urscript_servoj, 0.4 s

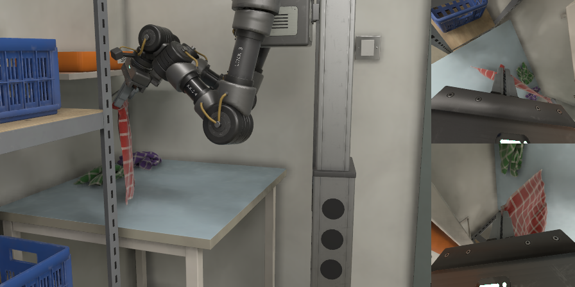R joints 15 -8 -17 117 -19 -96 -64, 540 -63 1100, 58 21 -79, -79 -10 -61, 2. L joints 7 6 -18 134 3 -103 -125, 476 183 1101, 58 -8 -81, 48 -77 42, 2. Torso joints 945. Base. Camera -79 1489 1236, 21 -96 -18, -98 -21 -1
servoj([0.2574, -0.1404, -0.2977, 2.0391, -0.3366, -1.6695, -1.1112]) # right
rq_move(251) # right
servoj([0.1207, 0.1070, -0.3167, 2.3382, 0.0610, -1.7998, -2.1824]) # left
rq_move(249) # left
set_torso([0.945])
set_base([0.000, 0.000, 0.0000])

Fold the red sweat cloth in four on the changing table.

servoj([0.1614, -0.1405, -0.2894, 2.1093, -0.3433, -1.7136, -1.1541]) # right
rq_move(248) # right
servoj([0.0225, 0.1287, -0.3556, 2.3860, 0.0347, -1.7819, -2.1189]) # left
rq_move(248) # left
